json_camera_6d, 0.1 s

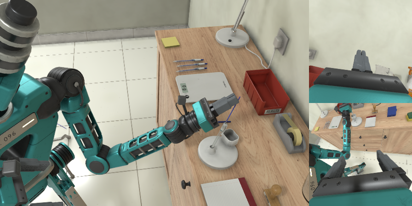R -232 181 696, 61 17 77, 45 73 -51, 94. L 240 -11 971, 83 -49 -25, 13 62 -78, 1. Camera 910, 1 -71 -70
{"right": {"position": [-0.232, 0.181, 0.696], "rotation": [0.655, -0.661, -0.367, 0.449, 0.731, -0.514], "gripper": 0.094}, "left": {"position": [0.240, -0.011, 0.971], "rotation": [-0.537, -0.615, -0.577, 0.129, 0.616, -0.777], "gripper": 0.001}}

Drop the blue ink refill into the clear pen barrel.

{"right": {"position": [-0.232, 0.181, 0.696], "rotation": [0.654, -0.661, -0.368, 0.449, 0.731, -0.514], "gripper": 0.094}, "left": {"position": [0.238, -0.005, 0.976], "rotation": [-0.537, -0.614, -0.578, 0.130, 0.617, -0.776], "gripper": 0.000}}
